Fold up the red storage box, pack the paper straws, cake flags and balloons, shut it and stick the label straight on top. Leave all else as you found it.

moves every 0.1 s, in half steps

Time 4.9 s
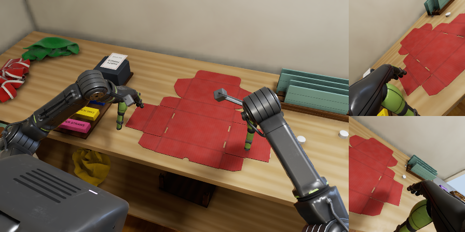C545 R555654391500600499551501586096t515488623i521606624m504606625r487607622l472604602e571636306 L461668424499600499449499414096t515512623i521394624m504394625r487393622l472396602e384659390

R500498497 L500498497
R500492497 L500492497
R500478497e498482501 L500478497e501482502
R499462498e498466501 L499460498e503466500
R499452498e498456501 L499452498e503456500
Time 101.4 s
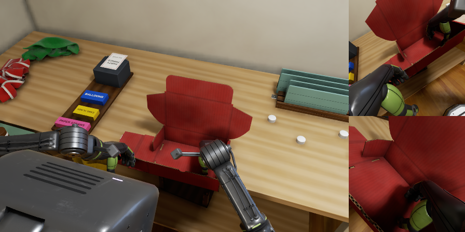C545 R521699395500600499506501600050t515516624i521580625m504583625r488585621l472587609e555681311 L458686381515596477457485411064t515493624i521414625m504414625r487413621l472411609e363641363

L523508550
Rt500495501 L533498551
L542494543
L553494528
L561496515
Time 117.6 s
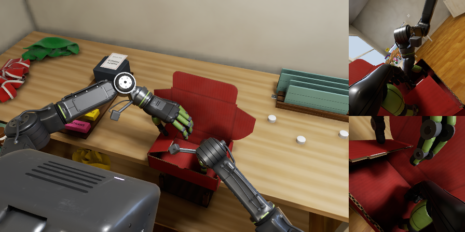C545 R522699396500600498517502599049t515514624i521578626m504579625r488580621l472581609e564671315 L499673407537593495420534549063t516492624i521414625m504414625r487413622l473411609e400640383

L518526497517524500500
L512520496511516502500t499499500
L505510496506506501500
Ri500506501m499502501 L502504499t498500500
Lt498501501
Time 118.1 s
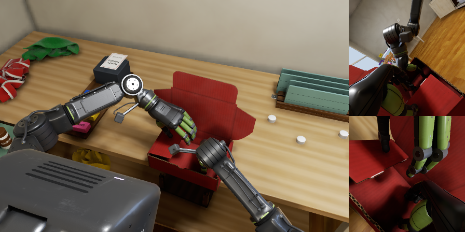C545 R522699396500600498517502599050t515514624i521579625m504580625r488580621l472581609e564671315 L500677406536593499424530558062t515491624i521414625m504414625r487413622l473411609e405642384

hold
R500514497t500505500i500498500m500496500r500495500l500495500
R502502496496500501500i500496500m500495500
R502484496497500500500t500505500i500495500m500495500r500495500l500495500 L500500500t499502500
R500454493500500500500t500504500i500495500m500495500r500496500l500497500e508476511
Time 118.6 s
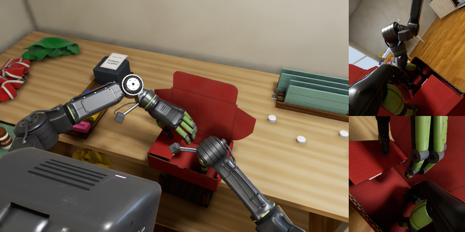C545 R522697396500600497517502599041t515519624i521575626m504575625r488574621l472576609e564670315 L501677407536593498424530558062t514491625i521414625m504414625r487413622l473411609e405642384

R497424490503500500500t500503500i500498500m500499500
R491410482504500499500t501517497i500492499m500495499r500499500 Lt500502500
R481404472506500498500t500505499i500496499m500498499 Lt500502500
R462422456509500498500t501514497i500491498m500494499
R443444443515500496500t499492502i500503501m500501501 Lt501502499
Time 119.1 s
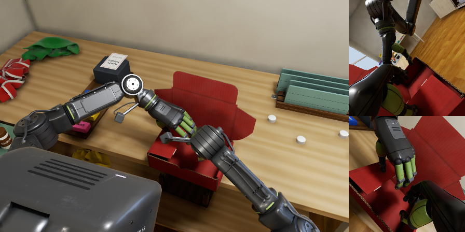C545 R516675389501600505517495598020t516532622i521566624m504569624r488572621l472575609e565663319 L501677407536593498424530558063t514492625i521414625m504414625r487413622l473411609e405642384

R421472447524500495500
R405496466532500493500 Lt502502500
R396514495540502493500t500496500e445524523
R399524518541504492500e437522527
R419530528537506493500e442522519
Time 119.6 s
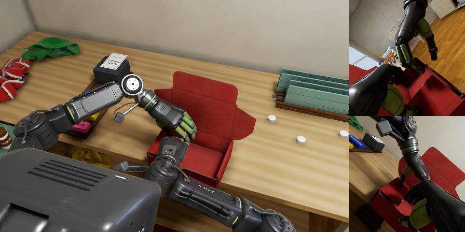C545 R494676386508594533518466592035t515522624i521572626m504572625r488572621l472575609e553668325 L500677407536593499424530558064t514494624i521414625m504414625r487413622l473411609e405642384

R441536531534506495500e456522508 Lt503500500
R474538525529504496500
R499536516522502496500
R508528507515500496500
R507520502510498497500
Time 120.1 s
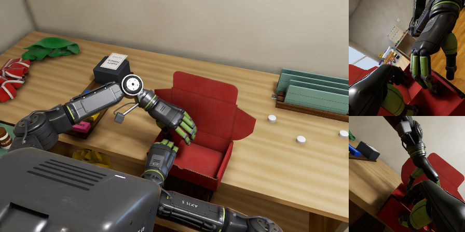C545 R487685393514582555518443580035t515522624i521572626m504572625r488572621l472574609e548673323 L500677407536593498424530558064t516493624i521414625m504414625r487413622l473411609e405642384

R506512501 Lt499500500
hold
R503502500500500500500i500500499
hold
hold
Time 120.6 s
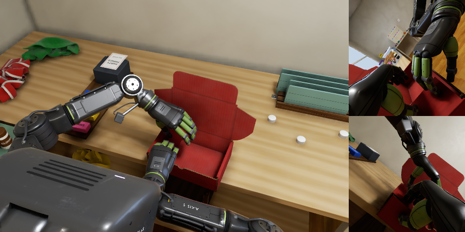C545 R487686394513581557517442579035t515522624i521573625m504572625r488572621l472574609e549674322 L500677407536593498425530558064t515493624i521414625m504414625r487413622l473411609e405642384

Ri501499500
L499496498t500493500i500506500m500506500r500506500l500506500
L491492504499502498500t500488500m500511500r500511500l500511500
Ri500498500 L478486511498502497500t500495500i500505500m500505500r500505500l499506500e490492500
L464486519499502496500t500496500i500505500m500505500r500505500l499504500
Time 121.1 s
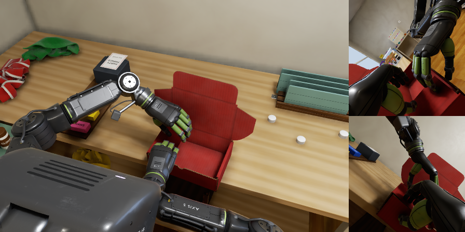C545 R487686393513581557517442579035t515522624i522573625m504572625r488572621l472574609e549674322 L497675409537593497426532559049t515485624i521420625m504422625r487421622l473420609e404641383

L454486525499502496500t500501500i500501500m500501500l500502500
Ri499498500 L445492526t500489499i500505500m500504500
L442500526t499497500i500503500m500502500l500501500
L454512519t500487498i500507499m500504499
Ri500498500 L471524511499500498500t500503500i500500501m500499500
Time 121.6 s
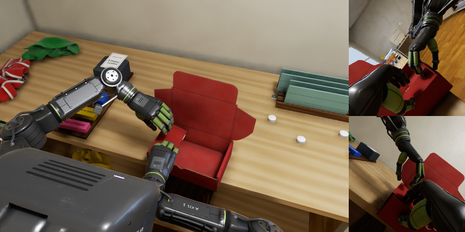C545 R487686394514581557517442580035t515522624i521572625m504572625r488572621l472574609e549674322 L484676415539592496427534559033t515475623i521427625m504426625r487424622l472422609e397642382

L492532503i500499500m500499500e502512499
L508534494499502498500e510514500
Ri500498500 L519528488499502498500i500499500e513514500
L520518487499500498500e511510502
L514506492499500498500
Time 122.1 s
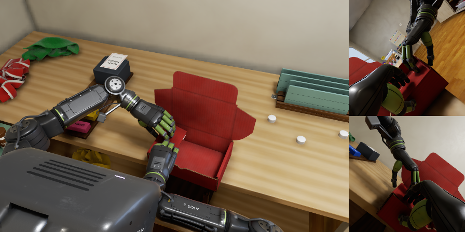C545 R487686393514581557517442580035t515522624i521572626m504572625r488572621l472574609e549674322 L486684414541591494428536559042t515482624i521424625m504425625r487424622l472422609e399645381

hold
hold
hold
L502506496506498508500t500496500i500505500m500504500r500505500l500505500
L506516495513496518500
R500498497 L508524497519492526500t500496500i500505500m500504500r500505500l500505500
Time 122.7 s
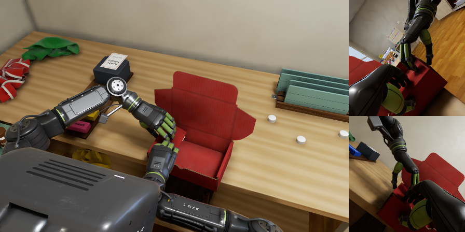C545 R487686393514581556517442580034t515522624i521571625m504572625r488572621l472574609e549674322 L487685414536593498425530559037t515479624i521427626m504428625r487428622l472426609e399644382

R499494498i500501500 L508530497520492530500t500501500i500500499m500504500r500505500l500505500
R496486501 L505534496517494527500m500504500r500505500l500505500
R492480503 L502534499517494522500i500499500m500504500r500505500l500505500
R488478504 L498532501514494519500t500493499i500504500m500501500r500501500l500501500
R485478504498500501500 L497526500512496516500
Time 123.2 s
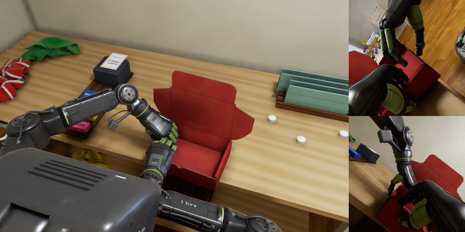C545 R485683394513582556517442580035t515522624i521571625m504572625r488572621l472574609e547673324 L487694415513598515418503557035t515479624i521427625m504432625r487434622l473432609e400641383

R478480507491498502500 L499518498508498511500t500493499m500501499
R469486508487496502500 L499510498505498506500t500494499i500504499m500503499r500501500l500501500
R464488509485494504500e471484521 L498504501t501493499i500505499r500502500
R470492507485494504500e477484520 L498500501500500500500t501493499i500505499
R482494503490496503500 L498496501498502497500t501493499i500506499m500502500l500502500
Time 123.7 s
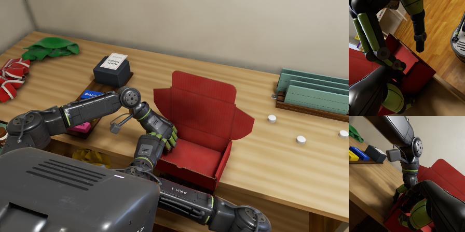C545 R477680397510588547515452586035t515522624i521571625m504572625r488572621l472574609e540669329 L485697415508598519417496556025t515472623i521431624m504434624r487435622l473433609e401641383

R493496500 L496494501494502492500t500493499i500506499m500503500r500501500
L496492501493502490500t500491498i500507499m500504499e493502498
L496494501494502492500t501489498i500508499m500504499r500502500l500502500
L498494501498502494500t501488497i500509498m500505498r500502500
R502498499 Lt501487497i499510498r500502500l500502500
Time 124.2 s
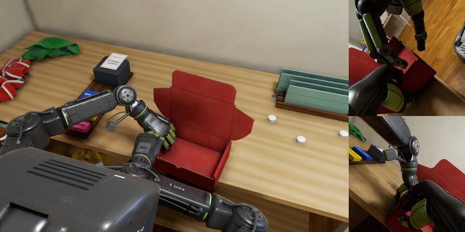C545 R476680397509589545515454587035t515522624i521571625m504572625r488572621l472574609e539669330 L485696416515598514418504557022t515471623i521432625m504435625r487437622l473435609e400642383

R505498506 L504496505499500498500t501486496i499511497m501506498r500502500
R511498514 L508496514t501484495i499511497l500501500
R516498525 L515496524t501483495i500512497m501507498l500501500
R518498531 L519496533t502482494i500512497r500504499
R517498530 L517496532t502480494i500513497m500508498
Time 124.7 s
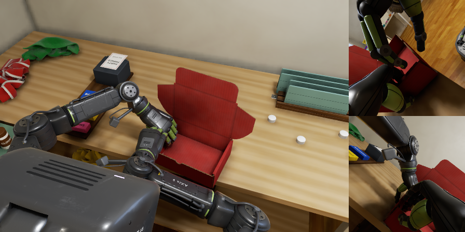C545 R479680402509589545515454588035t515522624i521571625m504572625r488572621l472574609e540668330 L487696421516598513418505557021t515471624i521434625m505436625r487438622l473437609e406642384

R512498523 L512498523t503478493l500501500
R507496512 L507496512t502477492i499514496m500508497
Lt502476492r501503499
L500496497t503475491i499514495m500508497
hold
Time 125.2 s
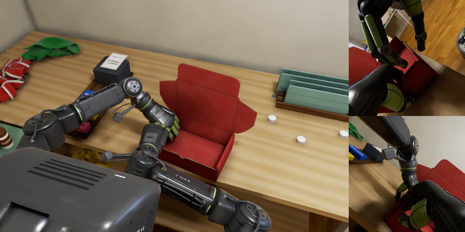C545 R481680406509589545515454587035t515522624i521571625m504572625r488572621l472574609e540667330 L489696425516598513418505557020t515470624i521434625m504437625r488440622l473438609e410642384

Lt503474490i499516495m500509496r500504499
Lt503473489i499517494m500510496l500502500
hold
Lt503473489i500517494m501509497r500503499
hold
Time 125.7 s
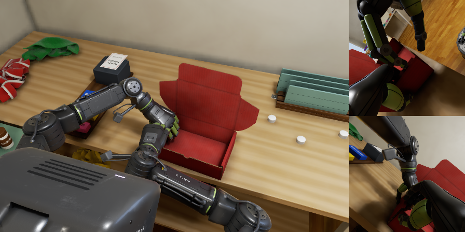C545 R481680406509589545515454587035t515522624i521571625m504572625r488572621l472574609e540667330 L489696425516598513418505557008t515464622i521439624m504441623r487443621l473440609e410642384

Li500516495m501508497r501503499l500501500
L502498496505498506500t503479491i499515495m500509497l500502500
L502498496510498513500
L502496496t503477490i499516494m500509497r500501500l500503500
L500496497500500500500
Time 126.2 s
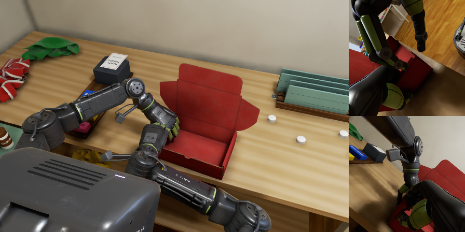C545 R481680406509589545515454587035t515522624i521571625m504572625r488572621l472574609e540667330 L489696425510598517418498557003t515461622i521442624m504444624r488445620l473442609e410641384

L497496500492502489500
L496498501487504480500t503475489i498516494m501509496r500501500l500502500
L497500500491504484500
L500498497
L505496496506498508500i500518493m500511495r500503499
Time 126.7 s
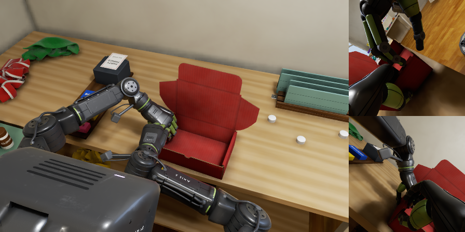C545 R480680406509589545515454587035t515522624i521571625m504572625r488572621l472574609e540667330 L488696425521597510419511558003t515461622i519441625m505444625r488445621l473445609e410644384

L506496495512496519500e505476504
L505494494512496516500e505474506
L502496496507498510500
L497498500498500497500
L497498500488504484500
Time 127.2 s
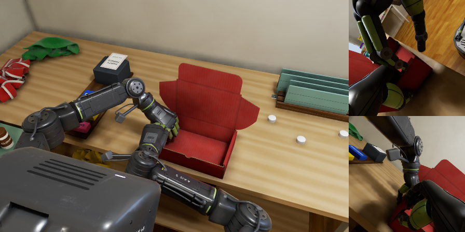C545 R481680406509589545515454587035t515522624i521571625m504572625r488572621l472574609e540667330 L489696425512598516418500557003t515462623i520442625m503445624r488447620l473445609e410640384

L497498500488504481500
L499498498492502486500
L500496497499500498500
L504496495507498510500
L505496496508498511500
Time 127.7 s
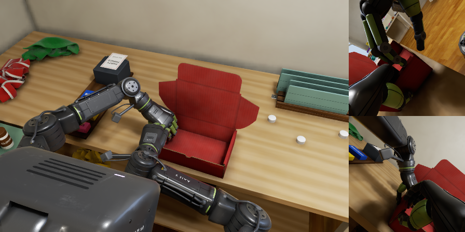C545 R480680406509589545515454587035t515522624i521571625m504572625r488572621l472574609e540667330 L489696425518598512419508558003t515462623i520442625m503445625r488447620l473445609e410643384

hold
hold
R504504499500496500500
R506508498500492500500
R508514497
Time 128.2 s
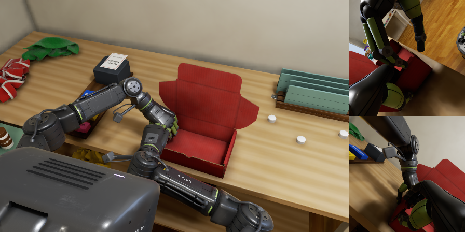C545 R481681406508589545513454588035t515522624i521571625m504572625r488572621l472574609e542668329 L489696425516598513418505558003t515462623i520442625m503445625r488447620l473445609e410642384

R506516498500496500500
R503516498 Lt502475489r500502499
R502516499e503502498
R502522499e503502498 L500498497t502473487i500518492
R502526499 L500500497t503469484i500520491m501511494r500502499
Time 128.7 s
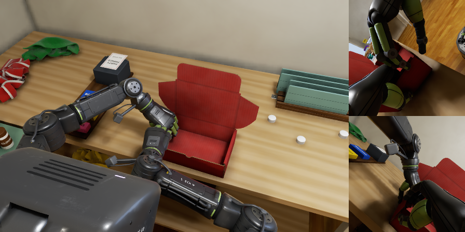C545 R482684406507588547511452587036t515522624i521571625m504574624r488572621l472574609e543668328 L489697425516598514418505558003t515462623i520442625m503445625r488447620l473445609e410642384

R503532498 L502502496t504465481i500522489m501513493r501503499
R502536499m501497501 L502506496t505464479i500524488m502513492
R503538500m501496502
R503538500m501494503 L500508497
R503538500m501493503
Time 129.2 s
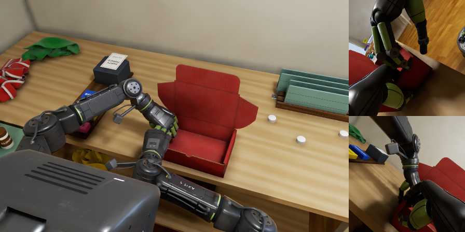C545 R482685406507587550511450586037t515522624i521571625m504576623r488572621l472574609e543670328 L489697425516598514418505557002t516461623i521442625m507445624r488447620l473445609e411643384

Rm501492503
Rm501491503
Rm501490503
Rm501489503
Lt504464480m498514492r500503498
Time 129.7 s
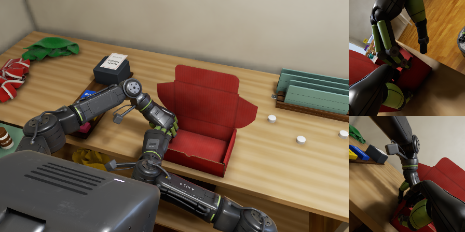C545 R481685406508586550511449585037t515522624i521571625m504576625r488572621l472574609e543670328 L489697425516598514418505557002t516461623i521442625m507445624r488447620l473445609e411643384

Rm501489502
Rm501488501 L502508496
R505540504 L502508496
R505532504m500487500 L502506496
R504520502m500487500
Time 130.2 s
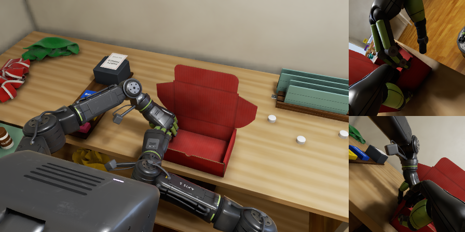C545 R481684406508586550510449585036t515522624i521571625m504575626r488572621l472574609e543669328 L489697425516598514418505557002t515461623i520442625m504445624r488447620l473445609e411643384

R503502500m500487500 L502502496
R505484496m501488499 L502498496
R520470487 L501496494
R542458476497498502500m500494497e542480493
R570462470497496502500m500507499e569480479 L501494492t504468483i499522489m501513493r500503499
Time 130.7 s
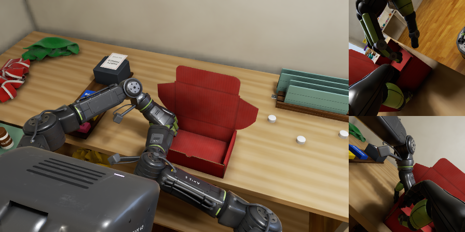C545 R486679404507589546510454588029t515522624i521571625m505561625r488572621l472574609e548667328 L489697425515598513418505558002t515461623i521442625m504445624r488447620l473445609e410643384

R593472474496494501500m499510500e584484462 L503494488t502475488i499518492m501511494r500502499
R606482486493492500500e589482452 L504496485t501477490i499517493
R611484495493492500500m500504500e588476447 L504498485
R612486496493494500500e583472444 L504498482i500518492
R610488490493496500500 L504498482
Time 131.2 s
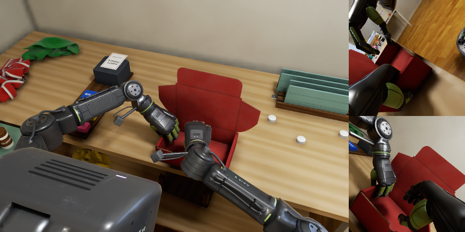C545 R514674401503591541505459591035t515522624i521571625m504572625r488572621l472574609e571661315 L490697422515598514418505558003t515462623i520442625m504445624r488447620l473445609e408643384

R609484479493498500500 L504496485500502500500
R607484470491502502500 L502498486
R607484466491506502500 L503498488
R605484464493506500500e550466430 L503498488
R603484464493506500500e544464432 L502498489
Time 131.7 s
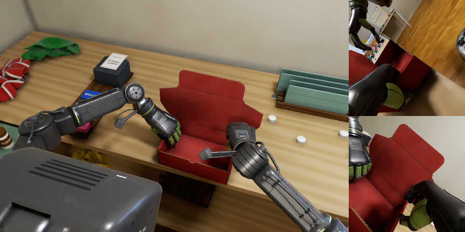C545 R543670393503594534508466594035t515522624i521571625m504572625r488572621l472574609e587653297 L491696418515598513419505558003t515462623i520442625m504445624r488447620l473445609e407643384

R598482464493506500500e535468437 L499498488
R577488473496506501500e523478450 L500498490
R554490482497504500500 L501496492
R527496490497502500500
L499498498
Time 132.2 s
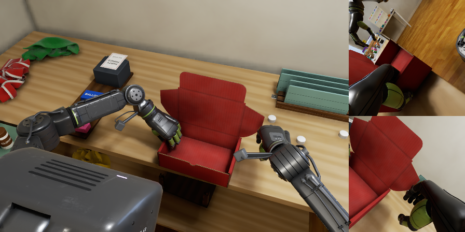C545 R562668387504595530511470595035t515522624i521571625m504572625r488572621l472574609e594647285 L491696417515598513419504558003t515462623i520442625m504445624r488447620l473445609e406643384

R499498498
hold
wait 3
R496498498 L497498500
hold
hold
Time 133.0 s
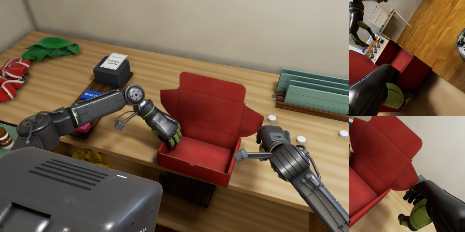C545 R561668387504595530512470595035t515522624i521571625m504572625r488572621l472574609e594648285 L491697417515598513419505558003t515462623i520442625m504445624r488447620l473445609e406643384

hold
B504501501
B514502505
L498498501 B528504510
B538506513
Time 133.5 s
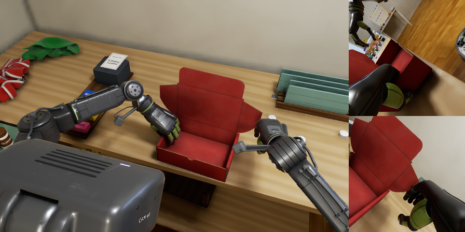C545 R561667396503595530510470595035t515522624i521571625m504572625r488572621l472574609e595648293 L490696424515598514418504557003t515462623i520442625m504445624r488447620l473445609e406643388

B540506513
B534505511
B522503508
Lt502471486i500521490m501513492
Lt503467483i500523489m501514492r501503499
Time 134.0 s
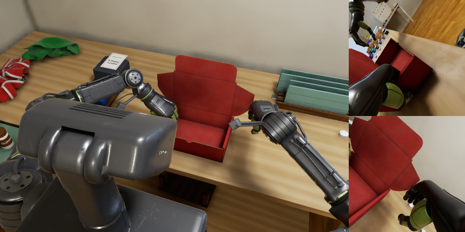C545 R560668412502596529507470595035t515522624i521571625m504572625r488572621l472574609e598647311 L489697439515598514416505554003t515462623i522442625m505445624r488447620l473445609e405642401

Lt502472487i499520491m500513492r501502499
Lt500477490i498515493
Li498514494m499512493
Lm501510494
hold
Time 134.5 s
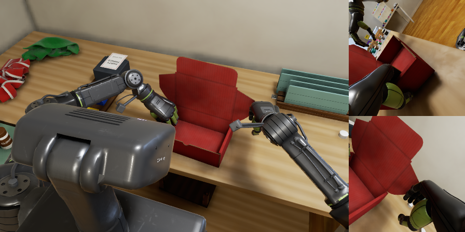C545 R561668412502596529507470595035t515522624i521571625m504572625r488572621l472574609e597648311 L489697438515598514416505554003t515462623i523443625m503445624r488446620l473445609e405643400

hold
hold
hold
R500498480500504500500 Lt500485495i498509497m501507497r500501499
R501498454498506501500 Lt500497499i500502499m500501499r500501500
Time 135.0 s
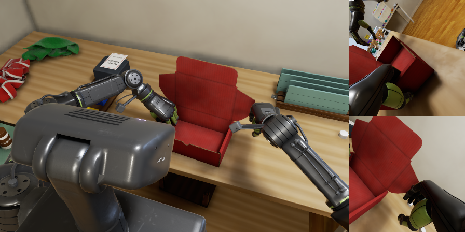C545 R561668409503595530509470595035t515522624i521571625m504572625r488572621l472574609e598647310 L489696438515598514416505554004t515463624i522442625m504445624r488446620l473445609e405643400

R504496425496510501500 Lt500502500i501498500m500498500r500498500l500498500
R504496405496514501500 Lt500503500i501496500m500496500r500496500l500496500
R507496395496518501500 L499494498t500508500i500492500m500492500r500495500l500489500
R506496398494516499500 L499490498t500522500i499480500m500483500r500480501l499481501
R503496420494512499500 L499476498t500526500i499476500m500480501r500475502l499476501
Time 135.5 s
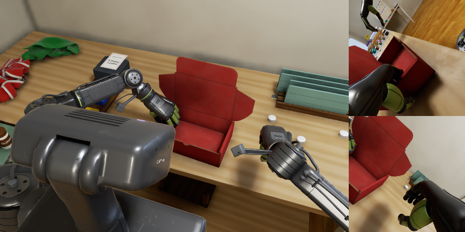C545 R563667384507596526521473594035t515522624i521571625m504572625r488572621l472574609e602643292 L489695438515598514416505554035t515479624i522427625m503431624r488431621l472429610e405642400

R501498444496510501500 L498460497t500519500m500481501l499479500
R500500470 L492440493500498500500i499492500m500487500r499487500l501488499
R499498488 L484428489500492500500l501495499
L466432495497476500500
L450446503493460498500e432468483
